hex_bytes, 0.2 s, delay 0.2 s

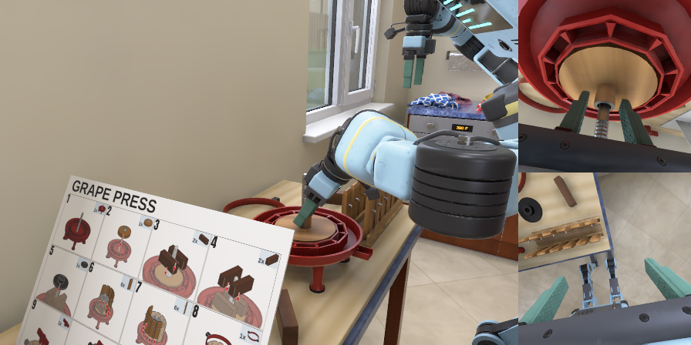R 434 89 1084, 0 100 0, 57 0 82, 110. L 96 344 746, -44 86 25, -49 0 -87, 44. Base. Camera 1264, 0 31 95, 100 1 0

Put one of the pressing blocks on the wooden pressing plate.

8008008008008008000006AC8276DC7F084C6469A0800800800
